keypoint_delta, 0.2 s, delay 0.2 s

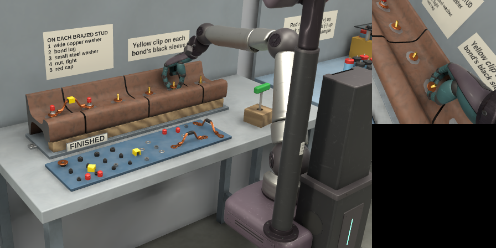R -19 634 1748, 0 100 0, -93 0 38, 23, tips 15 27 124, 24 65 125, 6 65 125, -10 42 60, -22 40 54. Base. Camera 1539, 2 41 91, 100 -4 0

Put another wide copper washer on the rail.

R500500500504500498496500502t500498500i500502500m500502500r500500500l500500500 B500500500
